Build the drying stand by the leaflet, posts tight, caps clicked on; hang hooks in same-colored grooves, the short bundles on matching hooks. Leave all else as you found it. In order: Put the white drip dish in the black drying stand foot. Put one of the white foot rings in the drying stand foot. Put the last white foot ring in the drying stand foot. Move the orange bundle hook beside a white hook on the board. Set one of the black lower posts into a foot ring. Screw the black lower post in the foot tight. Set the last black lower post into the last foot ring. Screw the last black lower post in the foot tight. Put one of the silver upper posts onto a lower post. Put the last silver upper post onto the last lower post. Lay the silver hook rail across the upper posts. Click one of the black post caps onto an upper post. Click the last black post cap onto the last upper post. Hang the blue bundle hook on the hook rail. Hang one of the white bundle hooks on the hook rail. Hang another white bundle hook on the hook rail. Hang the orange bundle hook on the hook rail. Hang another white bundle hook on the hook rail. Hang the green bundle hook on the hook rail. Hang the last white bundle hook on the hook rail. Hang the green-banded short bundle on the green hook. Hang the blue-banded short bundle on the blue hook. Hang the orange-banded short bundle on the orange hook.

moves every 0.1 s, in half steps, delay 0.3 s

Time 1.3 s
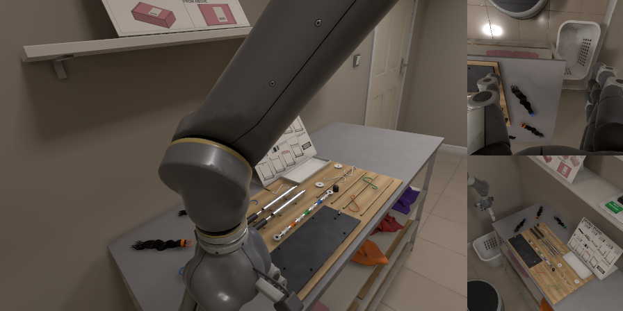C524 R492591305500600500426500433152t500408676i530590678m500590678r470590678e564455295

R500458500e502460500
R500460500e500460500
R500462500e498460500
R500460500e500460500
R500460500e500460500
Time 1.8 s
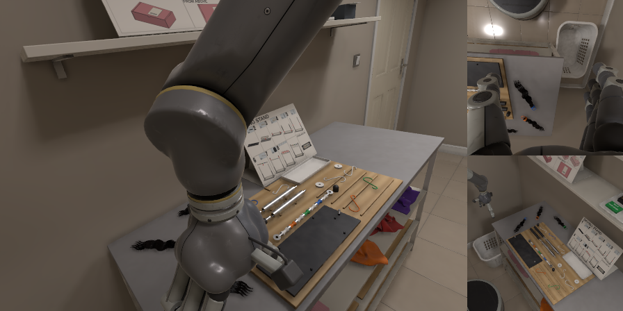C524 R492579305500600500426500433152t500408676i530590678m500590678r470590678e564444296

R502460500e500460500
R502460500e500460500
R500462502e500460500
R500462502e498462502
R500468500e496464503
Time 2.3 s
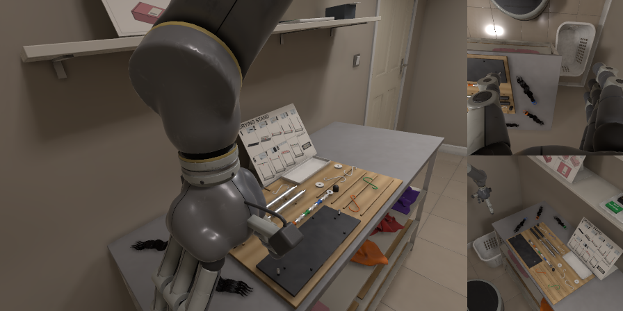C524 R492569305500600500426500433152t500408676i530590678m500590678r470590678e564432296

R500478500e494472503
Re496486501
hold
hold
hold
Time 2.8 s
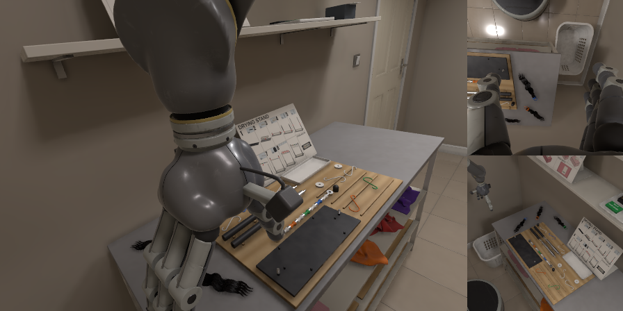C524 R492562305500600500426500433152t500408676i530590678m500590678r470590678e563424296

hold
hold
B500500496
B500500488
B500500478
B500500468
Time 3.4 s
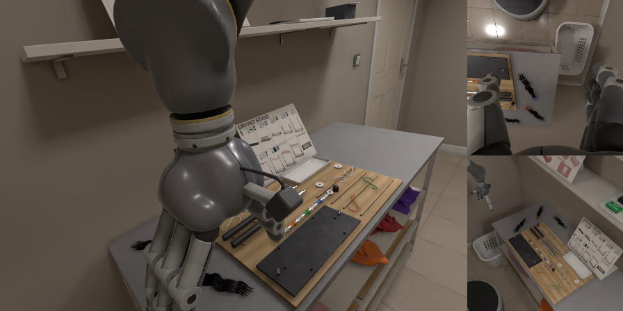C524 R492562306500600500426500433152t500408676i530590678m500590678r470590678e563425296

B500500459
R502498502 B500500451
B500500443
R502500502 B500500436
B500500431
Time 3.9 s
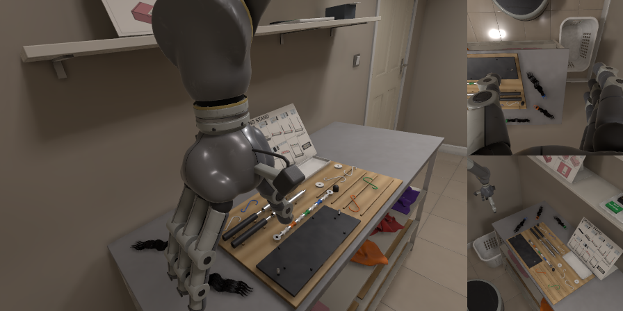C524 R498562320500600500419500441152t500408676i530590678m500590678r470590678e568424304

B500500427
B500500424
B500500422
B500500421
B500500422
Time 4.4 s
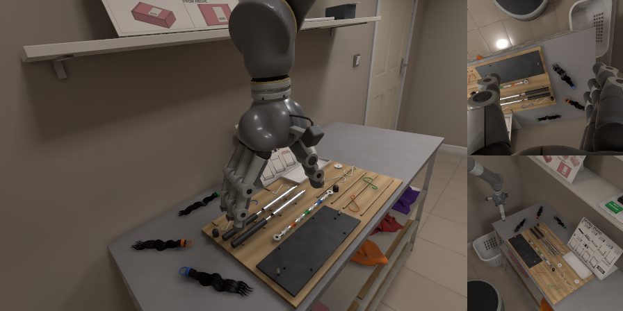C524 R518562350500600500407500465152t500408676i530590678m500590678r470590678e582424316

B500500424
B500500427
B500500431
B500500437
B500500444
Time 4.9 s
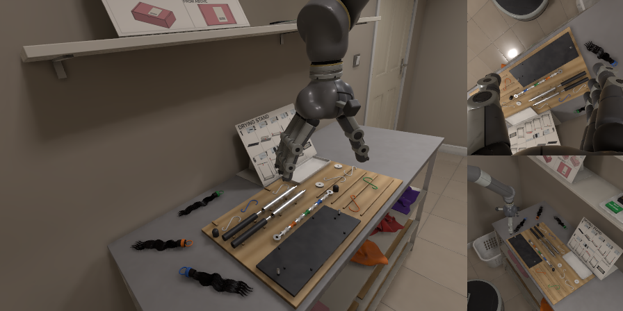C524 R549562376500600500400500494152t500408676i530590678m500590678r470590678e600424325

B500500452
B500500460
B500500469
R498500498 B500500478
B500500488
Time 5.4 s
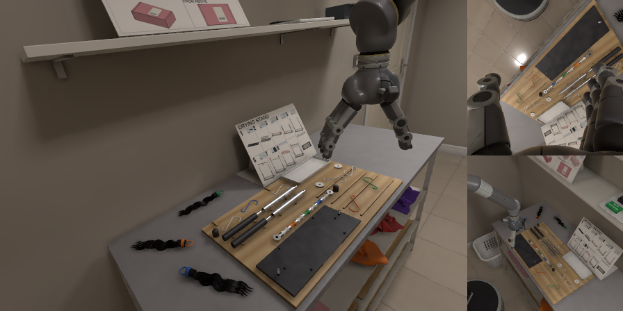C524 R576562389500600500401500516152t500408676i530590678m500590678r470590678e614424328

R496498499 B502500496
B510500500
B522500500
B534500500
R503504506 B543500500
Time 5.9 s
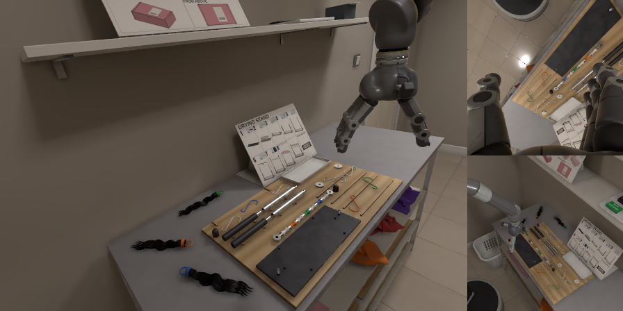C524 R583561392500600500402500521152t500408676i530590678m500590678r470590678e617424330

R502502502 B551500500
B558500499
B562500499
B563500499
B563500499
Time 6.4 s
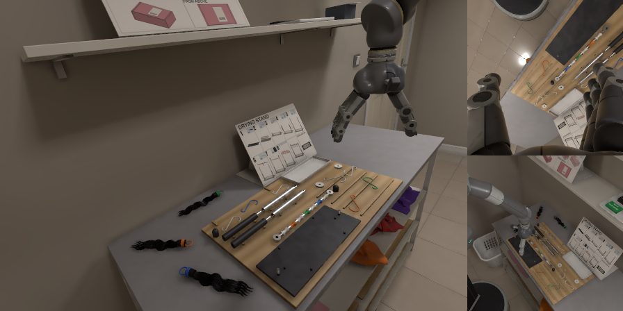C524 R589562417500600500402500522152t500408676i530590678m500590678r470590678e623424354

B559500499
B553500499
B546500499
B537500499
B525500500
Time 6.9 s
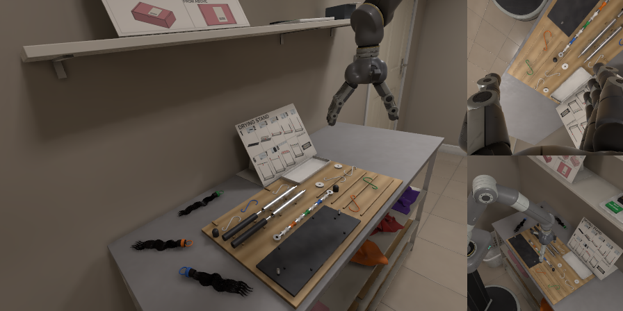C524 R596562448500600500402500522152t500408676i530590678m500590678r470590678e630424386

B513500500
hold
hold
hold
hold
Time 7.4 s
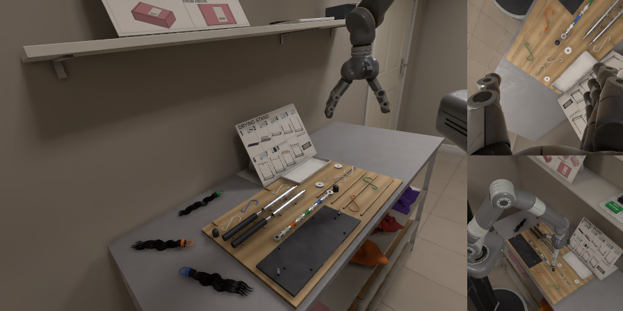C524 R600562462500600500402500522152t500408676i530590678m500590678r470590678e633425398

hold
hold
R502500500 B500500501
B500500502
R504500501 B500500503
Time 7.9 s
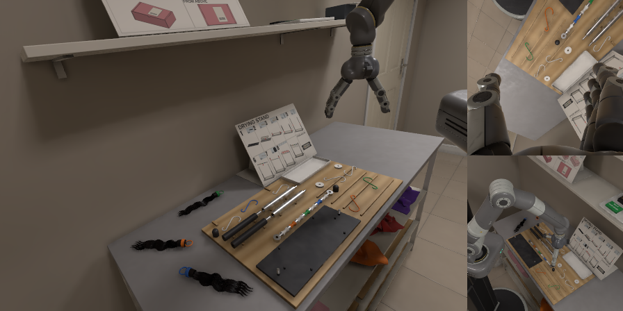C524 R600562462500600500402500522152t500408676i530590678m500590678r470590678e633424398

R504498501500502500500 B500500504
R504498501 B500500504
R506500501 B500500505
R508500501 B500500506
R508500501500502500500 B500500507
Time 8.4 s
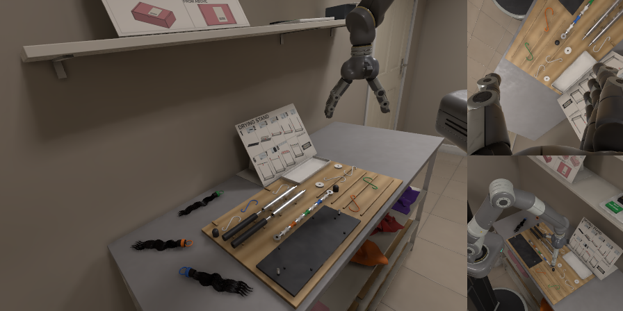C524 R599562462500600500402500522152t500408676i530590678m500590678r470590678e632424398

R510500503 B500500507
R512500504500502500500 B500500507
R514500504500504500500 B500500508
R514500504 B500500509
R514500504500502500500 B500500510
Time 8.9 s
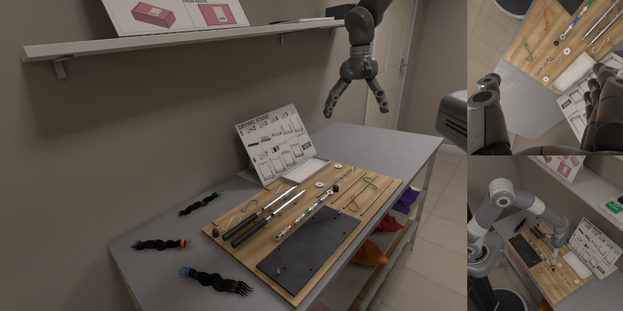C524 R599562461500600500402500521152t500408676i530590678m500590678r470590678e632424398

R516500504500504500500 B500500511
R518500504500504500500 B500500512
R520500505500504500500 B500500512
R522500505500504500500 B500500512
R522498505500506500500 B500500513
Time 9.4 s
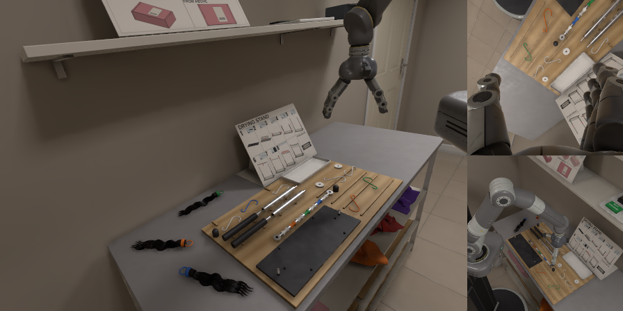C524 R598562461500600500402500520152t500408676i530590678m500590678r470590678e631424398

R521498507500506500500 B500500514
R523500507500504500500 B500500514
R525500507500506500500 B500500515
R527500508500506500500 B500500516
R527500508500506500500 B500500516
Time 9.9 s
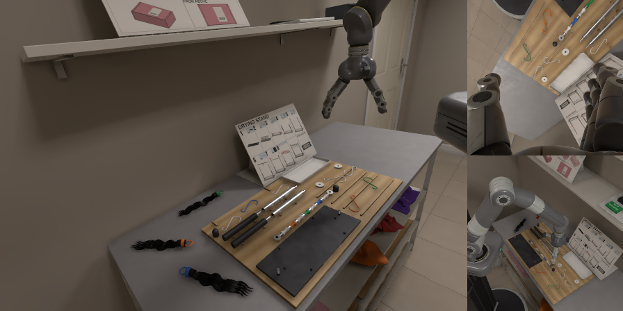C524 R597562461500600500402500520152t500408676i530590678m500590678r470590678e629424397

R527500508500506500500 B500500517
R529500508500506500500 B500500518
R529500508500506500500 B500500518
R531500508500506500500 B500500518
R533500508500508498500 B500500519
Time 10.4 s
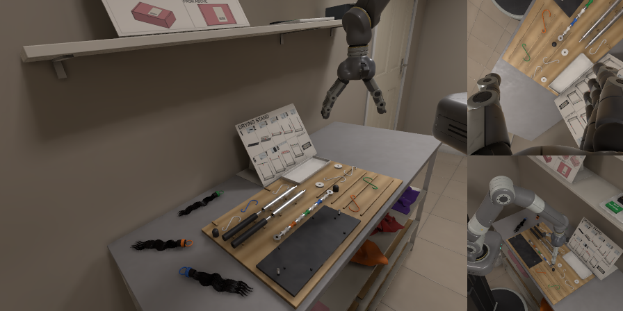C524 R596562461500600500402500519152t500408676i530590678m500590678r470590678e628424397

R533498510500508498500 B500500519
R533498510500508500500 B500500520
R535500511500508500500 B500500520
R537500509500508500500 B500500521
R535500511500506500500 B500500521
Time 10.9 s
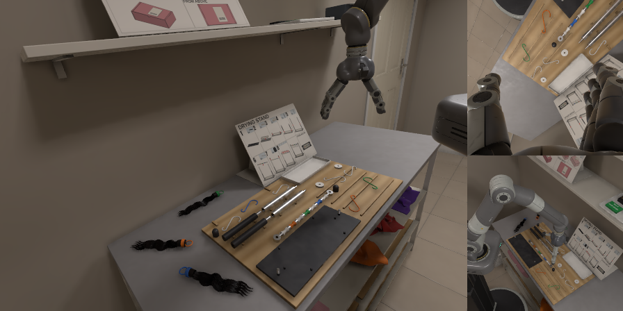C524 R595562460500600500402500519152t500408676i530590678m500590678r470590678e626424397

R537500511500508500500 B500500521
R539500511500508500500 B500500522
R539500511500508500500 B500500523
R539500511500508500500 B500500522
R541500511500510500500 B500500522
